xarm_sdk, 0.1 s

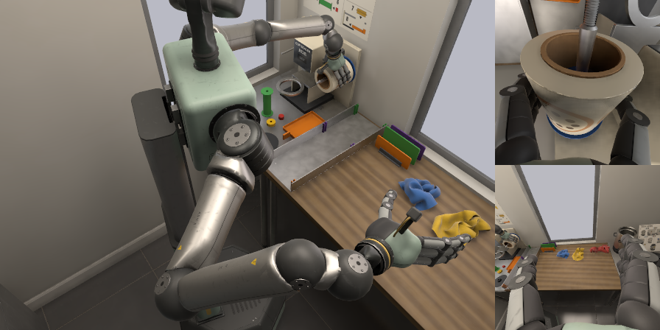R 321 -551 673, 90 32 -29, 33 -94 -3, 126, tips 0 -75 145, 23 74 147, 0 74 147, -23 74 147. L 719 466 230, 30 30 -90, -29 93 21, 111, tips 0 65 147, 23 -65 149, 0 -64 148, -23 -62 148. Base. Camera -100 -846 1317, 18 64 -75, 95 -32 -4
right.set_servo_cartesian([321.4, -551.2, 673.4, -174.9, -72.9, 14.3])
right.set_gripper_position(850)
right.move_thumb(0.0, -75.3, 145.1)
right.move_index(23.0, 73.6, 146.7)
right.move_middle(0.0, 73.6, 146.7)
right.move_ring(-23.0, 73.6, 146.7)
left.set_servo_cartesian([719.4, 466.5, 230.0, 167.0, 21.7, -167.6])
left.set_gripper_position(749)
left.move_thumb(0.0, 65.3, 146.7)
left.move_index(23.0, -64.7, 149.1)
left.move_middle(0.0, -63.5, 147.9)
left.move_ring(-23.0, -62.1, 147.5)
base.move(0.0, 0.0, 0.0)

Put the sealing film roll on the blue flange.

right.set_servo_cartesian([321.4, -551.8, 673.2, -174.9, -73.0, 14.3])
left.set_servo_cartesian([718.8, 466.9, 231.1, 166.9, 21.7, -167.7])
left.set_gripper_position(657)
left.move_thumb(0.0, 60.3, 147.7)
left.move_index(23.0, -62.7, 149.1)
left.move_middle(0.0, -61.5, 147.9)
left.move_ring(-23.0, -60.1, 147.6)
base.move(0.2, -0.1, 0.0)
